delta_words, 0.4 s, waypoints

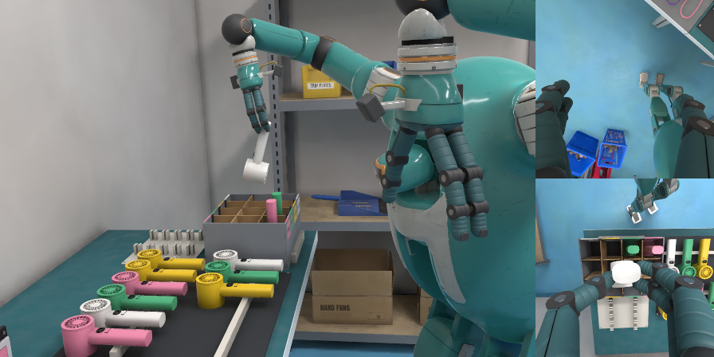R -21 181 1354, 21 97 -7, -14 -4 -99, 21, tips 0 -19 144, 12 21 147, -12 17 146. L 166 181 602, 0 100 0, -34 0 94, 126, tips 0 75 145, 12 -74 147, -12 -74 147. Base. Camera 497, -1 23 97, 100 5 0

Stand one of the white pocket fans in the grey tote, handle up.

R right 43 down 14 away 96 tipnear 2 tipright 16 close 15t500527487i500472488m500479490 L right 0 B500500500
